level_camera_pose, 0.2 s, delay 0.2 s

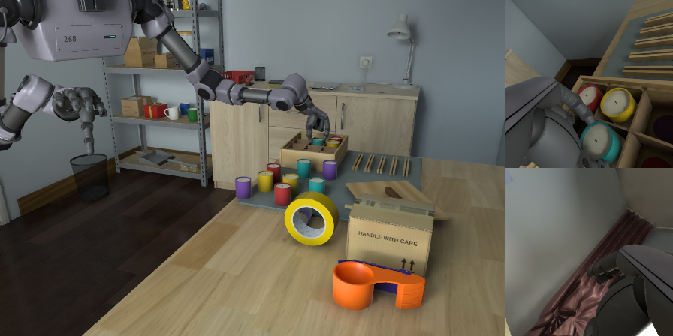R -321 200 781, 42 53 -74, 36 -84 -40, 96, tips 15 -12 123, 26 105 124, 5 106 125, -16 106 122, -40 102 103. L 233 418 1442, -1 100 -1, -86 -2 -51, 26, tips 15 -18 124, 23 -73 125, 5 -45 63, -12 -43 56, -28 -40 51. Base. Camera 496, -1 35 94, 100 2 0
R420550445542553426536416460096t500500500i500500500m500500500r500500500l500500500 L558605610499600499414498449026t500500500i500500500m500500500r500500500l500500500 B500500500

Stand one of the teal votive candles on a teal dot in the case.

L558606610499600499414499449010t502481496i498518495
